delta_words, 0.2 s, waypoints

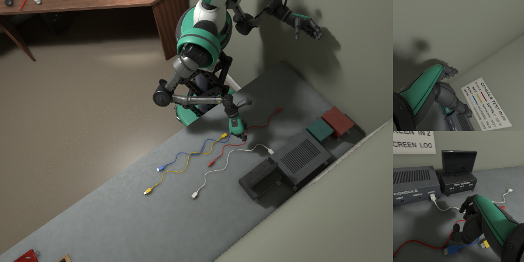R 188 1385 553, 49 87 -3, -7 0 -100, 19, tips 17 23 106, 17 71 108, 6 44 74, -10 41 66, -21 39 59. L 453 1029 879, 20 12 -97, -97 -11 -21, 96, tips 15 12 123, 21 -106 124, 4 -106 125, -13 -107 122, -28 -104 102. Base. Camera 1465, -5 92 38, 100 6 0

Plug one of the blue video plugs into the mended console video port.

R left 49 down 2 away 29 ccw 26 open 1t500500500m500500499r500500500l500500500 L right 0 tipaway 1 B500500500
